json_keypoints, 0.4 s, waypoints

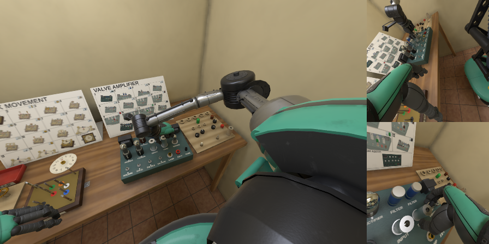R 444 -211 112, 4 -1 -100, 34 -94 3, 37, tips 15 21 124, 24 73 125, 6 73 125, -10 40 63, -22 39 56. L 316 243 163, 0 0 -100, -26 97 0, 96, tips 15 12 123, 21 -106 124, 4 -106 125, -13 -107 122, -28 -104 102. Base. Head -37 42. Camera 74 -50 589, 58 -45 -68, -60 -80 1
{"right": {"points": [439.5, -208.9, 231.6, 434.9, -184.0, 110.9, 454.0, -237.4, 112.5], "thumb": [14.5, 20.9, 123.9], "index": [23.9, 72.6, 125.3], "middle": [6.4, 72.7, 124.9], "ring": [-10.1, 40.2, 62.5], "little": [-21.6, 39.4, 56.1]}, "left": {"points": [316.0, 242.9, 282.6, 301.0, 298.8, 162.5, 330.9, 186.7, 162.7], "thumb": [15.1, 12.0, 123.1], "index": [21.1, -105.7, 124.2], "middle": [4.0, -106.2, 125.3], "ring": [-12.5, -106.9, 121.5], "little": [-28.1, -104.4, 102.2]}, "base": [0.0, 0.0, 0.000], "head": [-0.645, 0.733]}

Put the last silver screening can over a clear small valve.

{"right": {"points": [418.3, -255.2, 281.6, 412.6, -229.3, 161.0, 432.2, -284.1, 162.4], "thumb": [14.6, 19.8, 124.0], "index": [23.9, 73.3, 125.2], "middle": [6.4, 73.3, 124.9], "ring": [-10.1, 40.1, 65.6], "little": [-21.6, 39.4, 58.1]}, "left": {"points": [316.9, 242.6, 283.4, 301.8, 298.4, 163.3, 331.7, 186.3, 163.4]}, "base": [0.3, 0.0, 0.000], "head": [-0.641, 0.729]}
